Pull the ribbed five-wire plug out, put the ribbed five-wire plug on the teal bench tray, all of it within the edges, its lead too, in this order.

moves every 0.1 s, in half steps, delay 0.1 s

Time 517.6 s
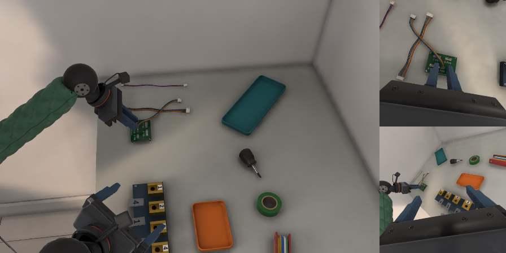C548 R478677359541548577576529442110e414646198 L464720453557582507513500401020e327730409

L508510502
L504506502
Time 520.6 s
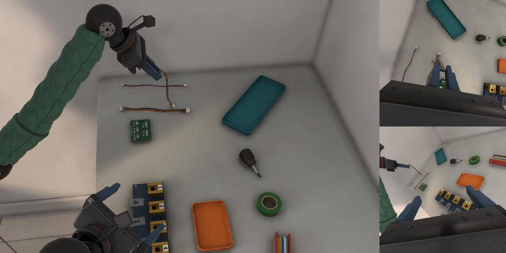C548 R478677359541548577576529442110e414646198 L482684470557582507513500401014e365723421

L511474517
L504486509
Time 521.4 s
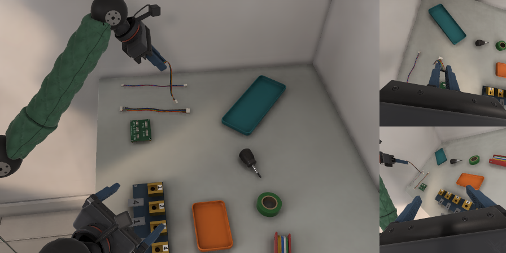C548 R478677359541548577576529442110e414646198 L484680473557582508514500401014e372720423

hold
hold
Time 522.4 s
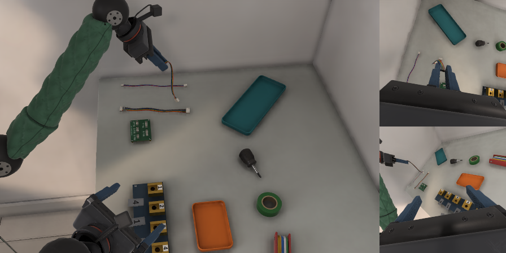C548 R478677359541548577576529442110e414646198 L486680473557582508514500401014e373719423

L533496511501500498500
L545498513e533484515
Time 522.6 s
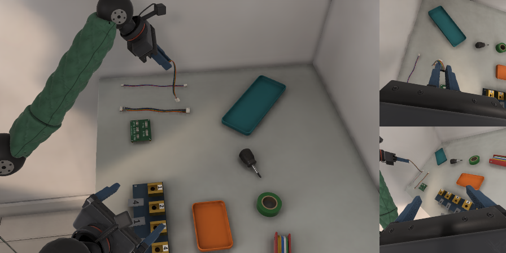C548 R478677359541548577576529442110e414646198 L489680474557582508513500401014e375719424

L560496518499498497500e548476507
L569494523e565464480
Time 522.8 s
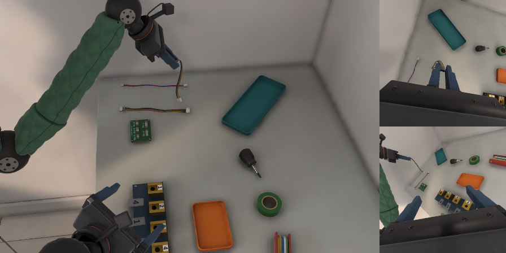C548 R478677359541548577576529442110e414646198 L495680476557582508514500401014e378717425

L578494523e570460483
L583494523502498496500e562462508
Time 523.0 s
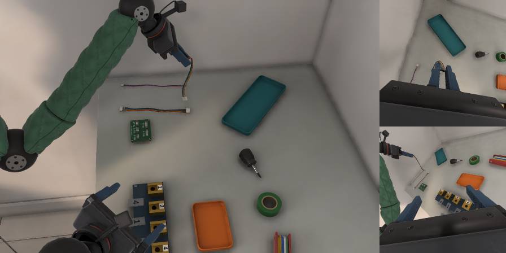C548 R478677359541548577576529442110e414646198 L503680478557582507514499401014e384713424

L587494528e558462524
R496496503 L587494528e558458528
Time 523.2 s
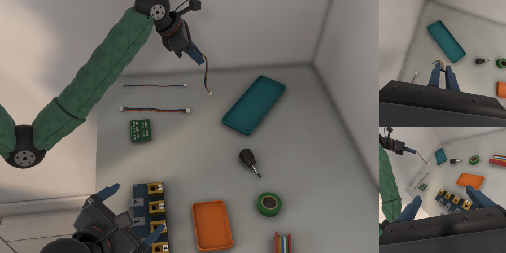C548 R478677359541548577576529442110e414646198 L513680480558581508515500401014e391710424

L590494527e559454529
L590494527502498496500e558452528
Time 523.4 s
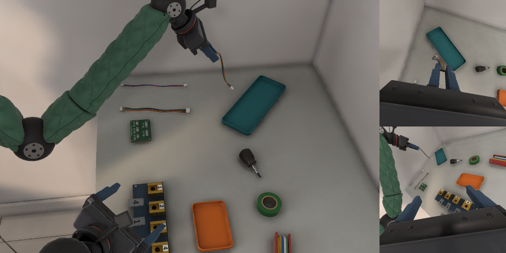C548 R478677359541548577576529442110e414646198 L523680483558581509515500401014e397705427

L588492526e558450528
L586494525e555448529
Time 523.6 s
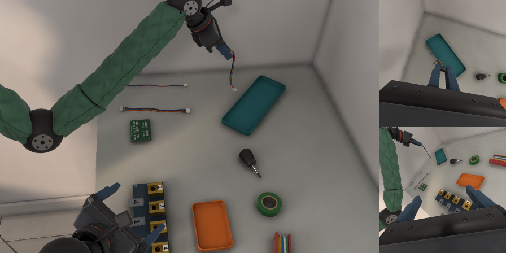C548 R478677359541548577576529442110e414646198 L533679486559581509516500401014e403700430

L580494524500498496500e552450530
L570494521
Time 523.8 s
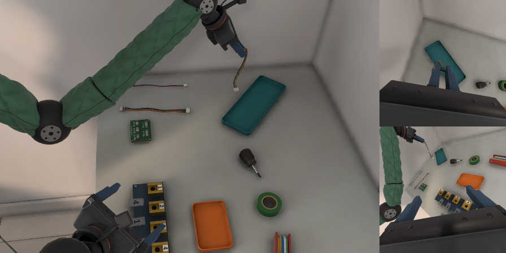C548 R478677359541548577576529442110e414646198 L543679489559580510516500401014e409695433

L558494519
L548492516
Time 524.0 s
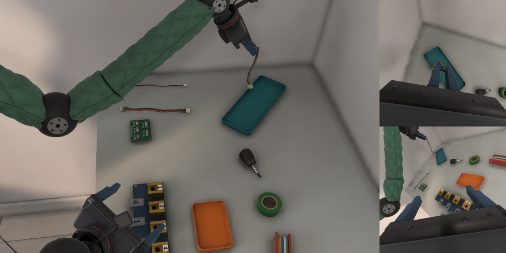C548 R478677359541548577576529442110e414646197 L551679491560580510516500401014e414690436

L535494511
L522496509
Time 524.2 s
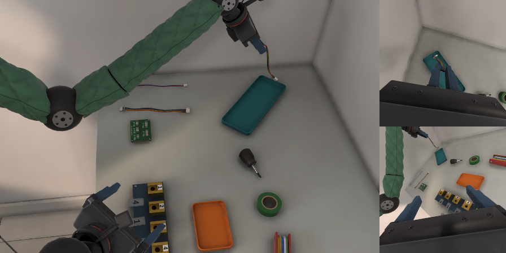C548 R478677359541548577576529442110e414646197 L556679492560580510516500401014e417686437

L512496507
L505496503
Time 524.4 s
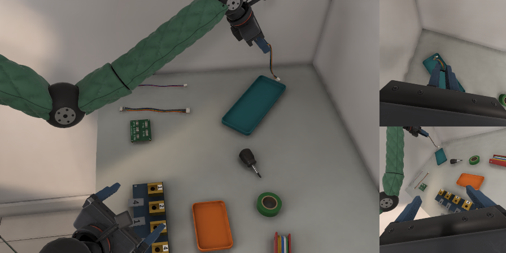C548 R478677359541548577576529442110e414646197 L558679493560579510516500401014e419684438

hold
hold
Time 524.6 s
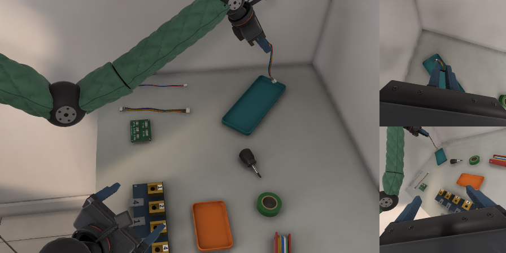C548 R478677359541548577576529442110e414646197 L559679493560579510516500401014e420683438

hold
L497510501
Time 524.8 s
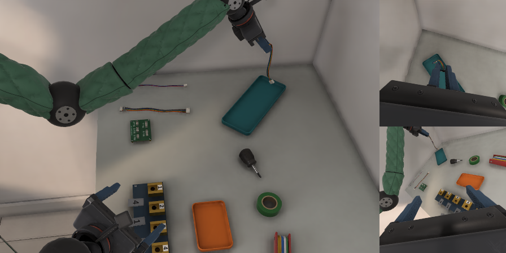C548 R478677359541548577576529442110e414646197 L559679493560579510516500401014e420683438

L496522498
L495536493e489510499
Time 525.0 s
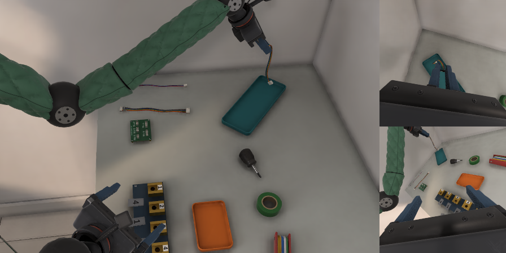C548 R478677359541548577576529442110e414646197 L559680493560579510516500401014e419683438

L490544485501500498500e485518494
L481544472e480526483
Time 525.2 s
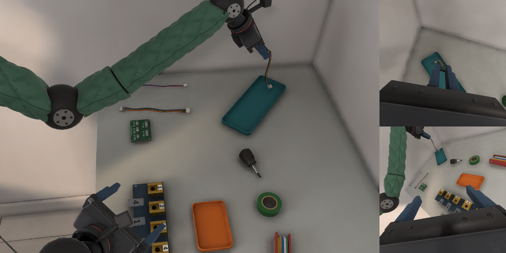C548 R478677359541548577576529442110e414646197 L558685491560579510516500401014e418685438

L474540459
L470540455
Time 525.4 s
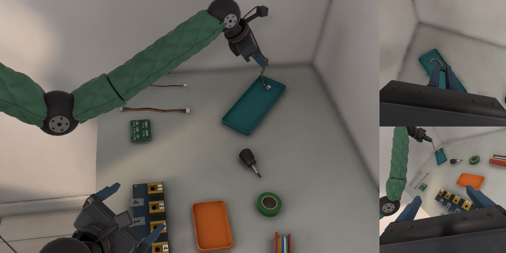C548 R478677359541548577576529442110e414646197 L556690488560579510516500401014e415689436

L469544452
L469546452
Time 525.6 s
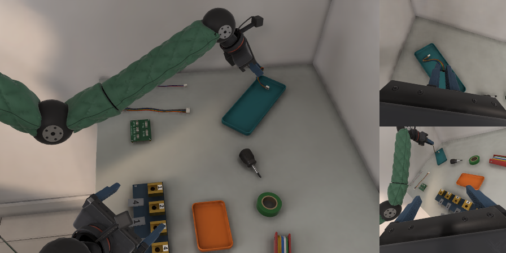C548 R478677359541548577576529442110e414646197 L553695483561579510517500401014e411693431

L471548456
L474550459e473524474
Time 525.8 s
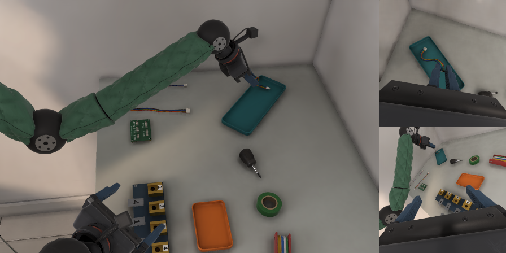C548 R478677359541548577576529442110e414646197 L550700477561579510516500401014e407697427

L474552464e473524479
L476552469e474520480
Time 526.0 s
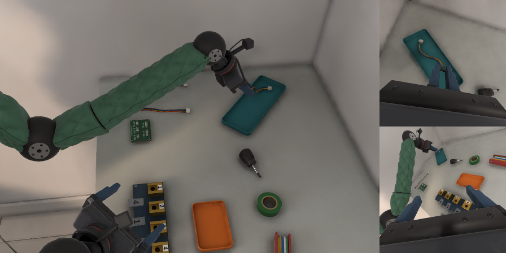C548 R478677359541548577576529442110e414646198 L547706473560579511516501401014e403700423

L479550471e477518483
L483544476e477516501
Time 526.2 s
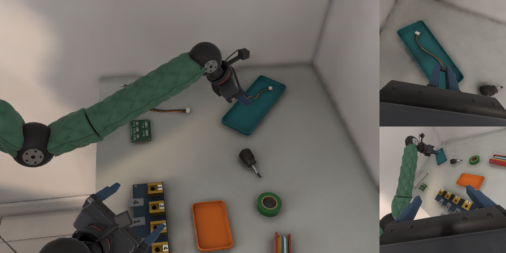C548 R478677359541548577576529442110e414646198 L545712470560579510516500401014e400703421

L487538482e482514509
L489530490e492506503
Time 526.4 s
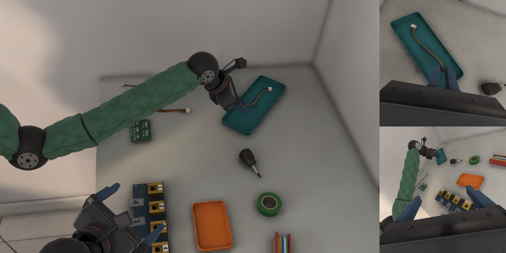C548 R478677359541548577576529442110e414646198 L544717467560579511517501401014e396706420

L492526494e496502498
L495516497e502500501
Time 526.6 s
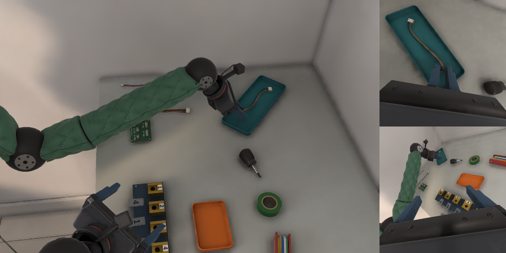C548 R478677359541548577576529442110e414646198 L543720466560579510516500401014e394707420

L496510498
hold
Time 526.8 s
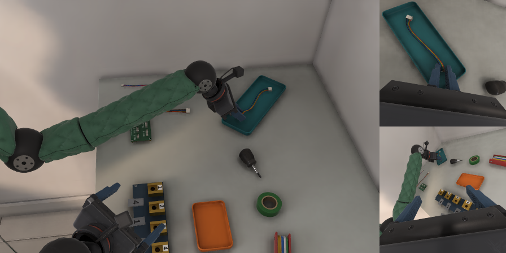C548 R478677359541548577576529442110e414646198 L543722465560579510516500401014e393708420

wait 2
L497498501500500500520
hold
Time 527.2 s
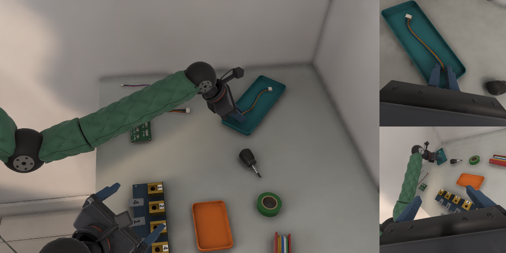C548 R478677359541548577576529442110e414646198 L543723465560579510516500401014e393708420

hold
hold
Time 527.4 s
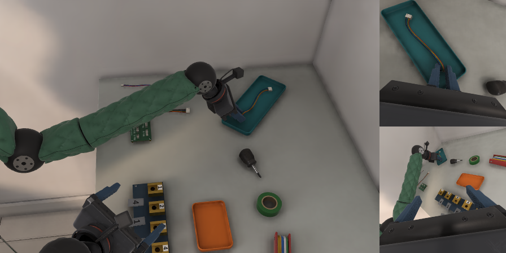C548 R478677359541548577576529442110e414646198 L543723465560579510516500401024e393708420

hold
hold
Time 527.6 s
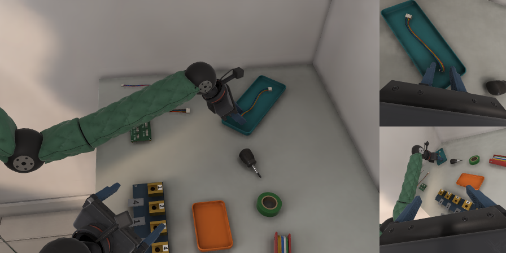C548 R478677359541548577576529442110e414646198 L543723465560579510516500401034e393708420

L495490502
L490482502
L485468499
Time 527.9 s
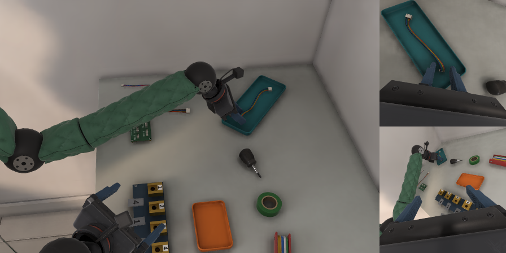C548 R478677359541548577576529442110e414646198 L542722465560579510516500401034e393708419

L480452499e503498508
L477436497e500500521
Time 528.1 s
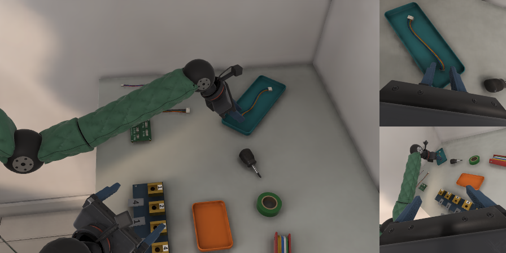C548 R478677359541548577576529442110e414646198 L541719465560579510516500401034e393708419

L473424499e505496516
L472412497e513492505
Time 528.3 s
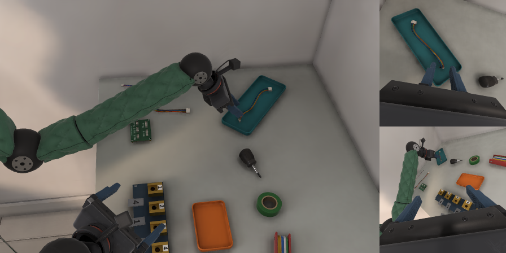C548 R478677359541548577576529442110e414646198 L539713465560579511517501401034e392709421

L473406495e519488499
L475416496e521486500
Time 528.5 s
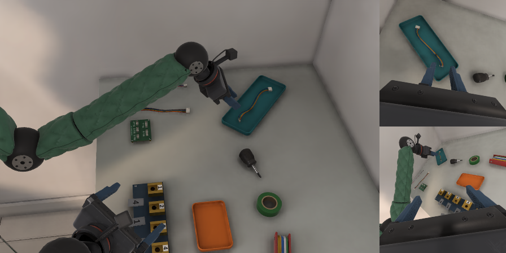C548 R478677359541548577576529442110e414646198 L536704465561579511517501401034e392709421

L480436499
L487460500
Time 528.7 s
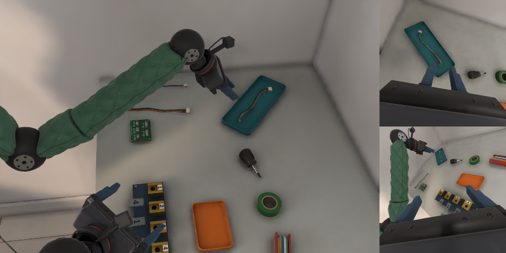C548 R478677359541548577576529442110e414646198 L533694464561579511516501401034e394708421

L493480501
hold
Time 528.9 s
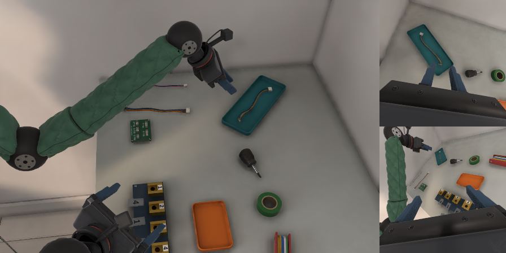C548 R478677359541548577576529442110e414646198 L532690464561579510516500401034e395707420

hold
hold
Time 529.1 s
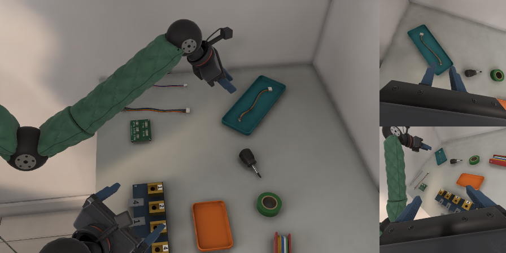C548 R478677359541548577576529442110e414646198 L532689464560579510516500401034e395707420

hold
hold
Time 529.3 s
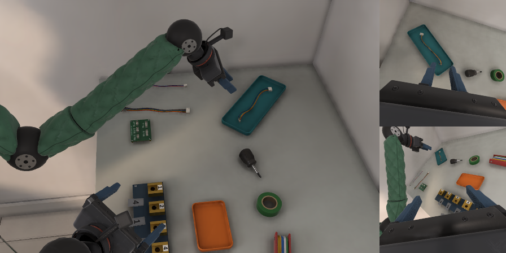C548 R478677359541548577576529442110e414646198 L532689464560579510516500401034e395707420

hold
hold
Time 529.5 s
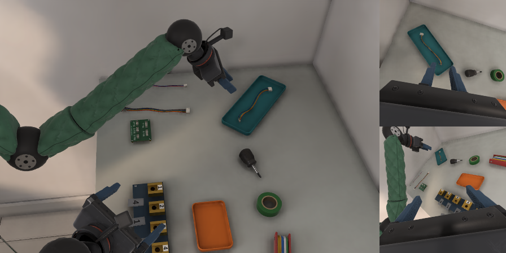C548 R478677359541548577576529442110e414646198 L532689464560579510516500401034e395707420

hold
hold
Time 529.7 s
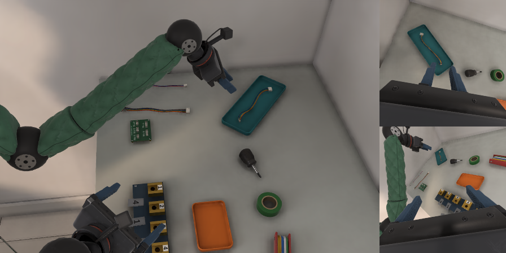C548 R478677359541548577576529442110e414646198 L532689464560579510516500401034e395707420

done
